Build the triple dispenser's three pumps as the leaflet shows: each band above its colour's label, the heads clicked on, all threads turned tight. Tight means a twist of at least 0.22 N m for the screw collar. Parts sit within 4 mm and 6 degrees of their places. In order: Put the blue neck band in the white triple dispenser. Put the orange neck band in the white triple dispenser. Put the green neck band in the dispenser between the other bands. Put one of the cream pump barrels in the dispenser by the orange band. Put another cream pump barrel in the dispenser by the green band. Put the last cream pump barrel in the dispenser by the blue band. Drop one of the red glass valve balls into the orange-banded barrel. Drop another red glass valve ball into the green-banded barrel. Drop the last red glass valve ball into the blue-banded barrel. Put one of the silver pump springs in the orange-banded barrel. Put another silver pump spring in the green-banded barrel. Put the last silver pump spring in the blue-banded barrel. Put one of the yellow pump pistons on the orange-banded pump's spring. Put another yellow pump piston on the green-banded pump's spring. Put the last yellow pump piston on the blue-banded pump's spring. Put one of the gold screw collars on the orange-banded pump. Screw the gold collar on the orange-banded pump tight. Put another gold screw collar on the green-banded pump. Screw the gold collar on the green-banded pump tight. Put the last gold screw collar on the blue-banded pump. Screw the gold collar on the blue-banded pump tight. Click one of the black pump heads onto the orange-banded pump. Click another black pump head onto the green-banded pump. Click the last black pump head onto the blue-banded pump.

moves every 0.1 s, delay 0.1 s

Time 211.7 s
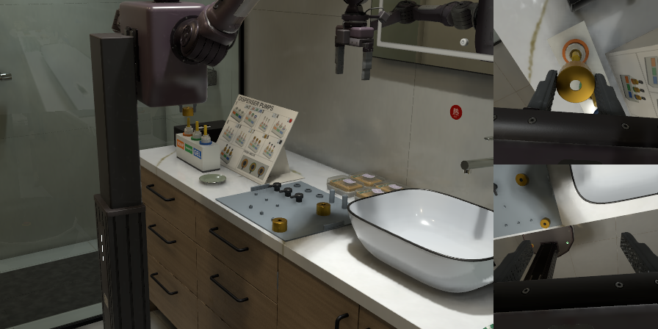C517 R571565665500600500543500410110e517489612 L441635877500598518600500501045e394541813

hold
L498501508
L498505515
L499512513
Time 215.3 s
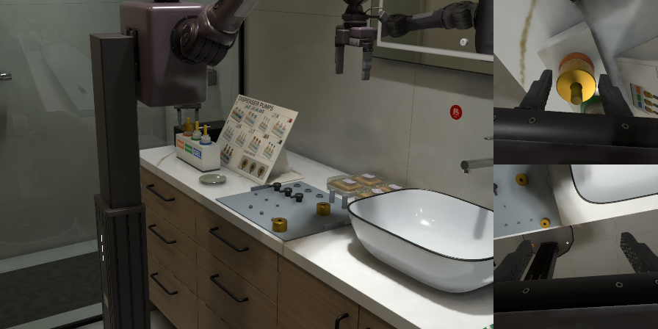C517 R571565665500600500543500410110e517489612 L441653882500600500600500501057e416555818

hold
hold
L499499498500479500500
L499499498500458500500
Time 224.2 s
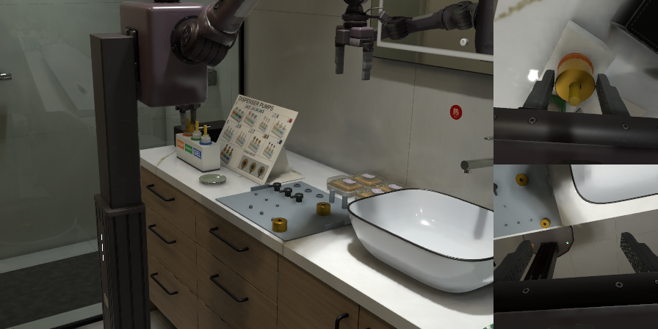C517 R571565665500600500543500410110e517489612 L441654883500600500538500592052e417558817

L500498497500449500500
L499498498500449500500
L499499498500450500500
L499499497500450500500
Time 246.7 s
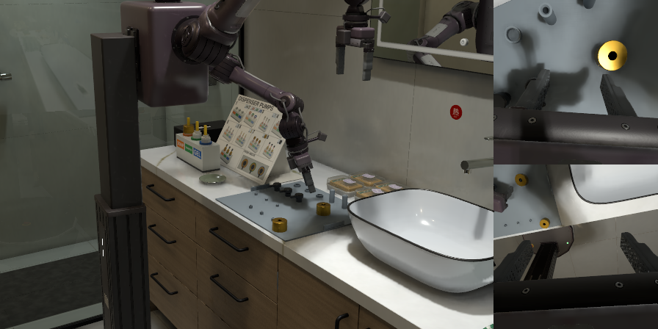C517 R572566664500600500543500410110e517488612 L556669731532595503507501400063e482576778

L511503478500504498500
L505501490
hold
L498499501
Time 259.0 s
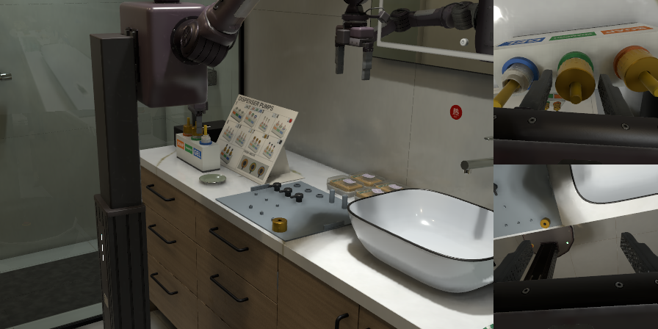C517 R571565665500600500543500410110e517489612 L451653865500600500458500591057e405549817

L499499498500449500500
L499498498500449500500
L499498499500448500500
L499499499500448500500
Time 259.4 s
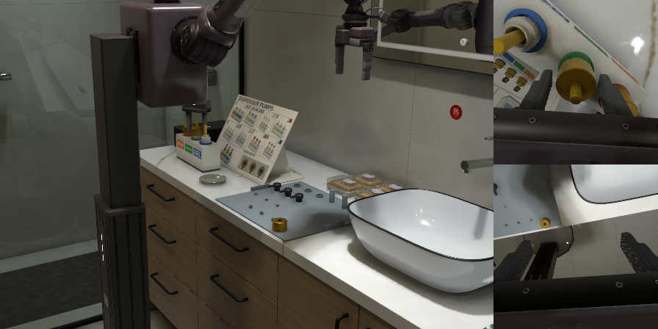C517 R571565665500600500543500410110e517489612 L451653865500600500406500534057e405550817

L500499498500452500500
L500499498500470500500
hold
hold
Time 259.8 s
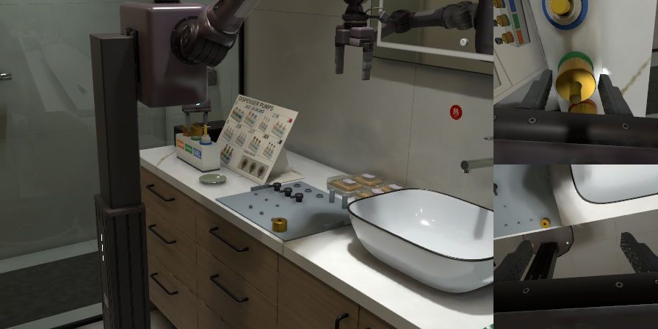C517 R571565665500600500543500410110e517489612 L451653865500600500405500469057e405551817

L500499498500500500483
hold
hold
L499499499
hold
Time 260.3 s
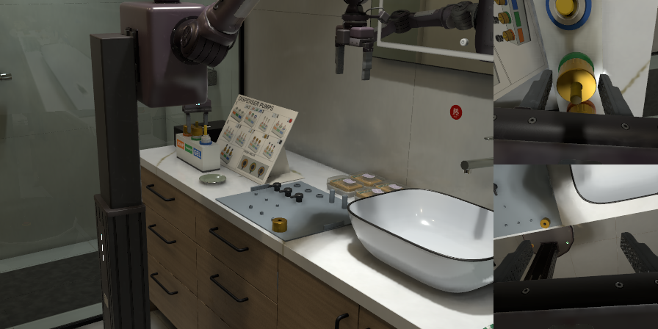C517 R571565665500600500543500410110e517489612 L451653865500600500405500468046e405551817

hold
L500499499500504499500
L500499499500523499500
L500499499501542500495
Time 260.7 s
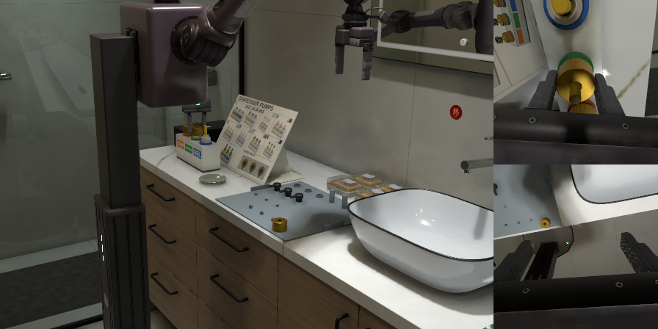C517 R571565665500600500543500410110e517489612 L451653865500600499403500475045e405551817

L500499499501550500500
L500499499500552500500e503498500
L500499499500553500500
L499499499500552500500
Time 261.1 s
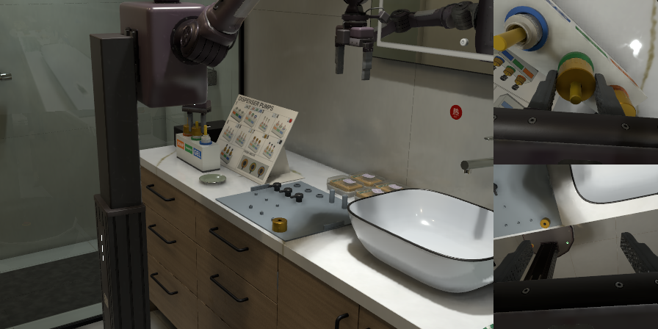C517 R571565665500600500543500410110e517489612 L451653865500600500413500549044e405550817

L499499499500552500500
L499499499500553499500
L499499499500552499500
L499499499501552500500
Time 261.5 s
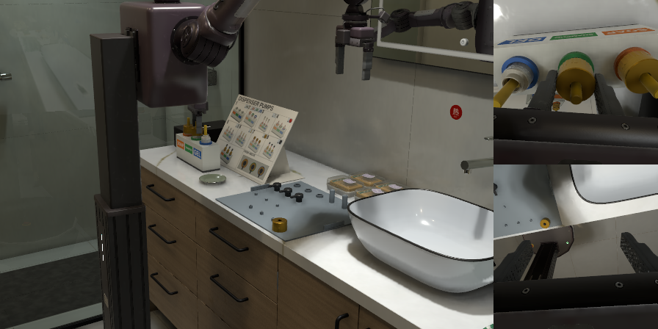C517 R572565665500600500543500410110e517489612 L451653865500600500484500599044e406550817

L499499499501552500500
L499499499500552500500
L499499499501552500500
L499499499501552500500e504496502
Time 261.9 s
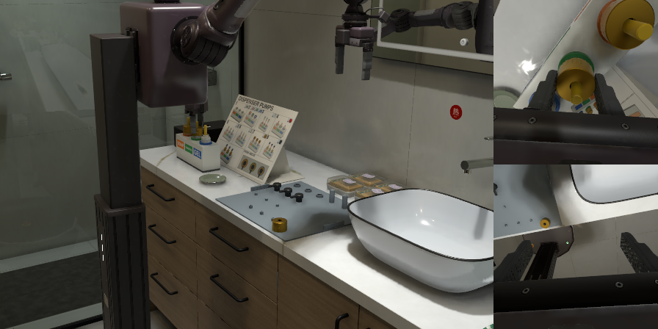C517 R571565665500600500543500410110e517489612 L451653865500600500560500580044e406549817

L499499500500552500500
L499499500501553500500
L500499500501552500500
L500499500501552500500
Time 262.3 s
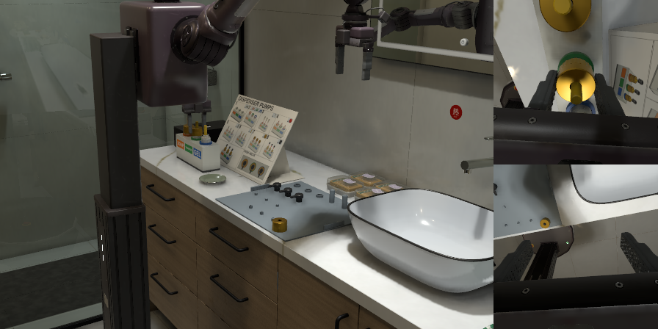C517 R571565665500600500543500410110e517488612 L451654865500600500599500513044e406548817

L500499499501552499500
L500499500500553500500
L500499500500553500500
L500499499501552499500
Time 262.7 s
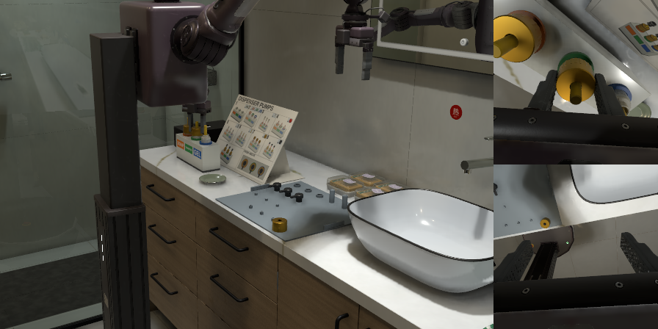C517 R571565665500600500543500410110e518488612 L451654865500600499578500437044e407548817

L500499499501552499500
L500499499500552499500
L500499499500552500500
L500499499500552500500
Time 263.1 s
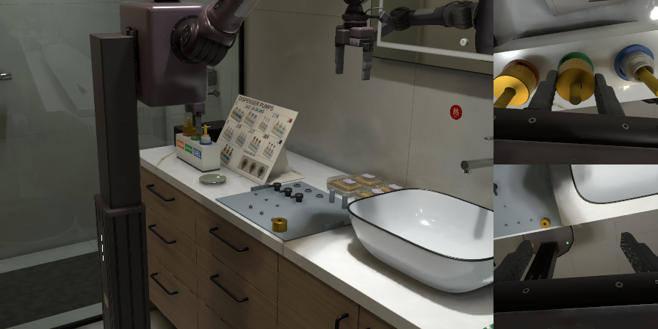C517 R571565665500600500543500410110e518488612 L451654865500600500510500401044e406548817

L500499499500553500500
L500499499500549500500
L500499499500530500500
L500499499500510500500
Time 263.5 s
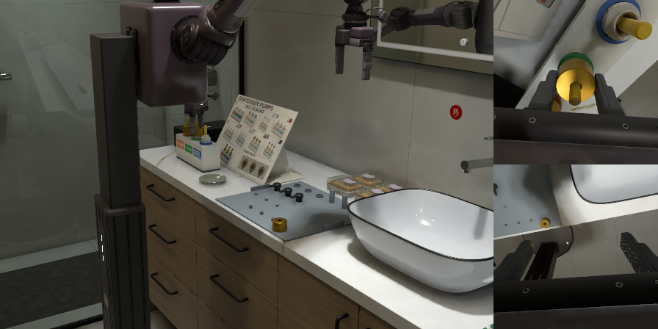C517 R571565665500600500543500410110e518488612 L451654865500600500449500414044e407548817

hold
hold
L500499499500500500510
L500499499500500500508
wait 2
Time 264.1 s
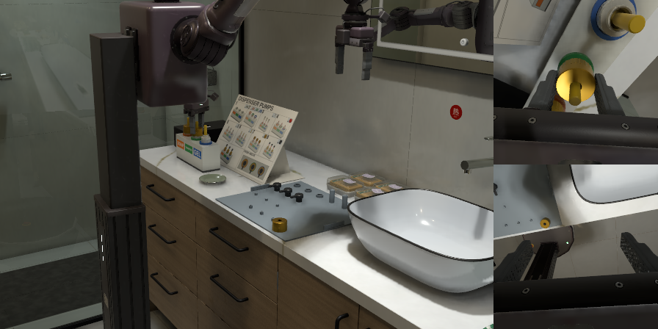C517 R571565665500600500543500410110e518488612 L451654865500600500445500416046e407548817

hold
hold
L499498498500488500500
L499498498500467500500
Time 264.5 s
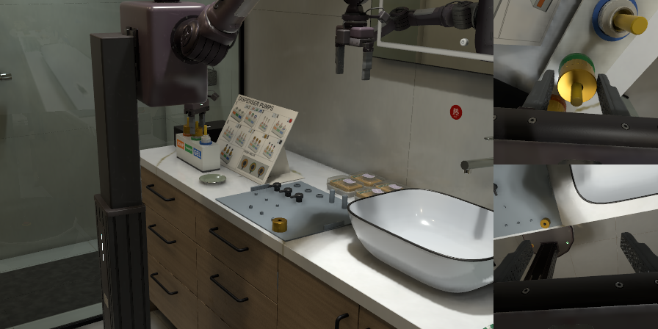C517 R571565665500600500543500410110e517488612 L451654865500600500452500412052e407548817

L499499498500452500500
L499499499500448500500
L500499499500448500500e503498500
L500499498500448500500
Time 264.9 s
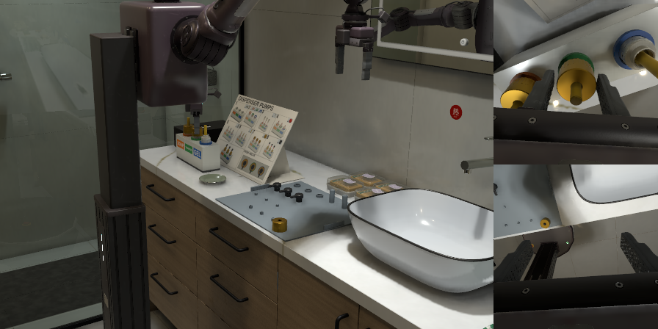C517 R571565665500600500543500410110e517488612 L451654865500600500526500403052e407548817

L500498498501448500500
L498499498500448500500
L499499499500448500500
L499499499500448500500
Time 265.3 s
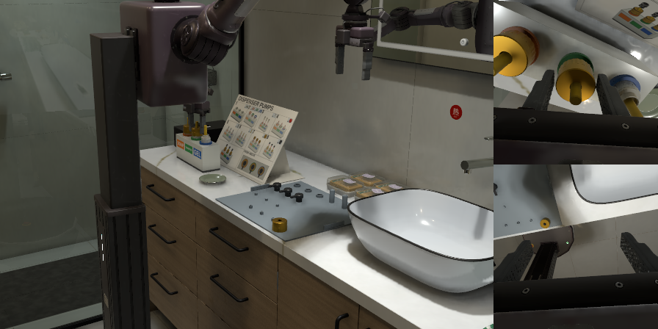C517 R571565665500600500543500410110e517488612 L451654865500600500587500451052e406548817

L500499499500448500500
L500499499500448500500
L500499498500448500500
L499499498500448500500
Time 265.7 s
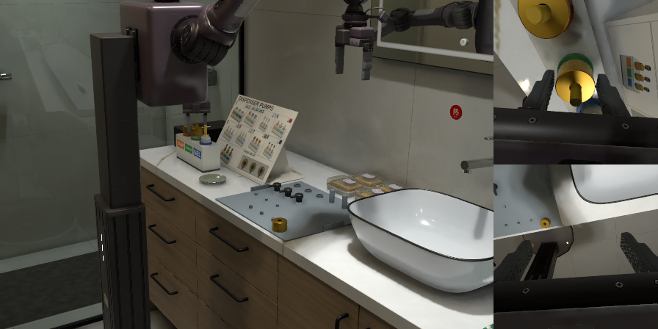C517 R571565665500600500543500410110e517488612 L451654865501600500596500528052e406549817

L499499498500448500500
L500498498500448500500
L500498499500448500500
L499499499500448500500
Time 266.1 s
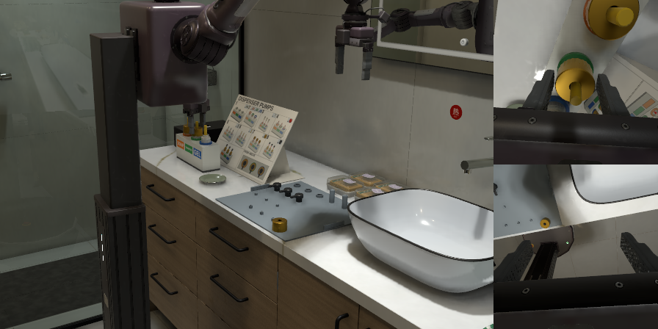C517 R571565665500600500543500410110e517488612 L451654865501600500547500588052e406549817

L499499498500448500500
L499499498500448500500
L500499499500448500500e504499501
L500499499500448500500
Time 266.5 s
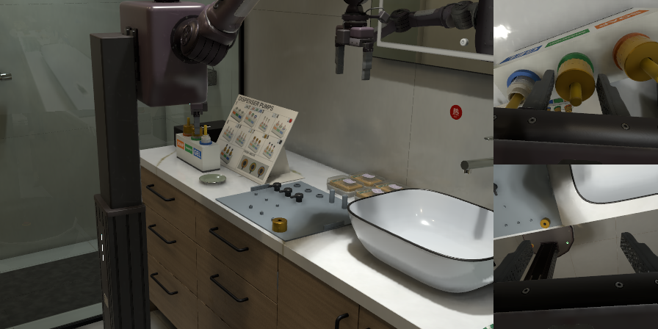C517 R571565665500600500543500410110e518488612 L451654865500600500479500598052e405550817

L501498499500448500500
L499499498499448500500
L499499498500448500500
L499499498500448500500
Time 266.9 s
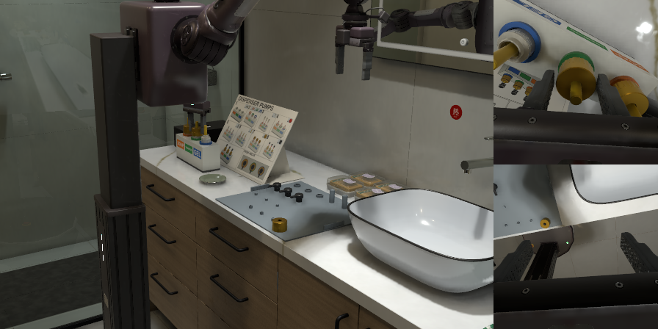C517 R571565665500600500543500410110e518488612 L451654865500600500411500545052e406550817

L499499499500448500500
L499499499500448500500
L499499498500459500500
L499498498500480500500
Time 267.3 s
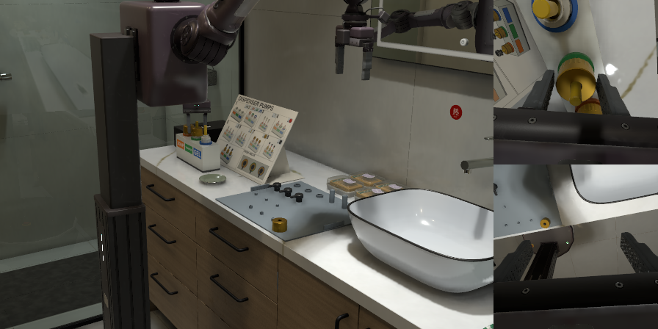C517 R571565665500600500543500410110e518488612 L451654865500600500404500474052e406551817

hold
L500499499
L500499499500501500488
hold
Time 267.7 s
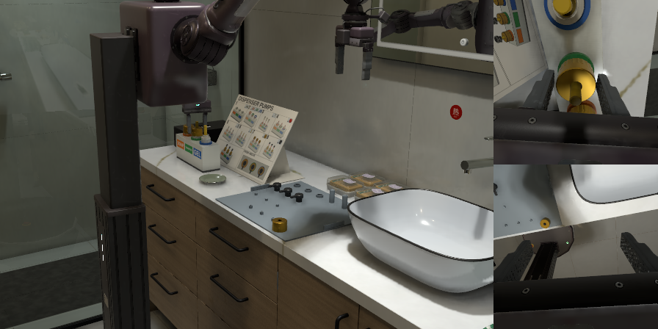C517 R571565665500600500543500410110e518488612 L451654865500600500405500470052e406551817

hold
hold
hold
hold
L500499498501512499494
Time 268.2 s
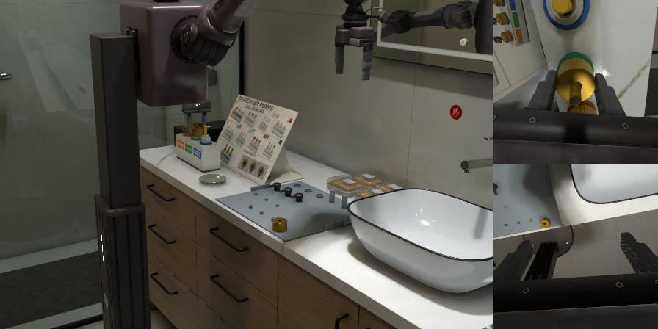C517 R571565665500600500543500410110e518488612 L451654865500600500405500470045e406551817

L500499498501533499500
L500499498500547500500
L500499498500551500500
L500499498500553499500
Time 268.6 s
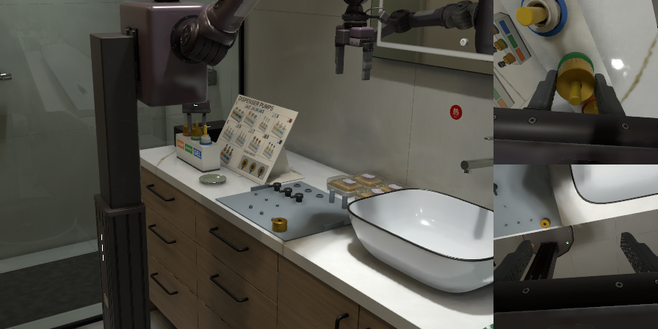C517 R571565665500600500543500410110e518488612 L451654865500600500402500522045e405551817

L499499498500553500500
L499499498500552500500
L499499499500552500500
L499499499500552500500
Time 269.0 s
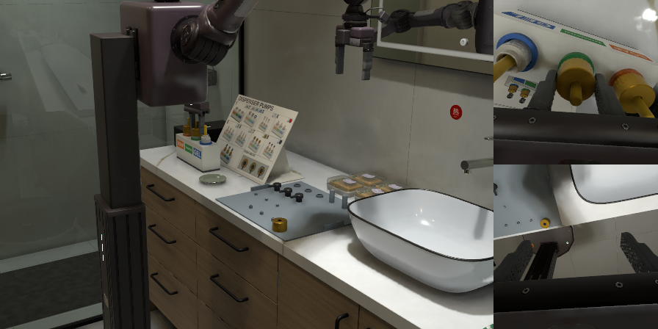C517 R572565665500600500543500410110e517488612 L451654865500600500448500585045e406550817

L499499499500552500500e505496502
L499499499500552500500
L499499499500553500500
L499499499500552500500
